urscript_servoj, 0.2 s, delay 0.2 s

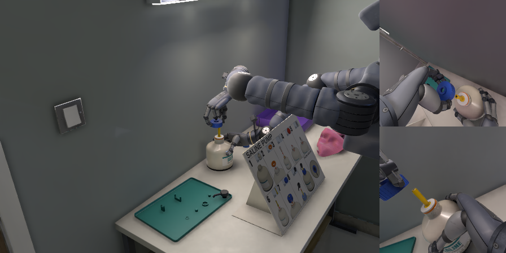R joints 75 10 -122 74 -24 -39 -158, 646 99 85, 31 87 -39, 94 -33 0, 96, tips 14 -20 119, 21 109 122, 4 110 123, -12 108 121, -28 104 102. L joints 97 13 -103 71 68 -102 121, 637 127 225, 0 0 -100, -41 -91 0, 45, tips 15 -16 124, 24 -76 125, 7 -76 125, -10 -43 56, -22 -41 51. Torso joints 727. Base. Camera -217 1121 775, 66 -64 -40, -71 -70 -6
servoj([1.3150, 0.1798, -2.1249, 1.2988, -0.4128, -0.6790, -2.7639]) # right
rq_move(0) # right
set_thumb([0.014, -0.020, 0.119]) # right
set_index([0.021, 0.109, 0.122]) # right
set_middle([0.004, 0.110, 0.123]) # right
set_ring([-0.012, 0.108, 0.121]) # right
set_little([-0.028, 0.104, 0.102]) # right
servoj([1.6891, 0.2319, -1.7934, 1.2414, 1.1940, -1.7743, 2.1097]) # left
rq_move(136) # left
set_thumb([0.015, -0.016, 0.124]) # left
set_index([0.024, -0.076, 0.125]) # left
set_middle([0.007, -0.076, 0.125]) # left
set_ring([-0.010, -0.043, 0.056]) # left
set_little([-0.022, -0.041, 0.051]) # left
set_torso([0.727])
set_base([0.000, 0.000, 0.0000])

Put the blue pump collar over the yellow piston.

servoj([1.3152, 0.1806, -2.1240, 1.2911, -0.4098, -0.6723, -2.7608]) # right
set_thumb([0.014, -0.013, 0.120]) # right
set_index([0.020, 0.102, 0.124]) # right
set_middle([0.004, 0.108, 0.124]) # right
set_ring([-0.012, 0.105, 0.122]) # right
set_little([-0.028, 0.105, 0.102]) # right
servoj([1.6545, 0.1645, -1.7873, 1.1583, 1.1876, -1.7597, 2.1034]) # left
rq_move(175) # left
set_thumb([0.016, -0.029, 0.122]) # left
set_index([0.023, -0.070, 0.124]) # left
set_middle([0.006, -0.070, 0.124]) # left
set_ring([-0.011, -0.042, 0.056]) # left
set_little([-0.021, -0.041, 0.051]) # left
set_base([0.000, 0.000, 0.0003])
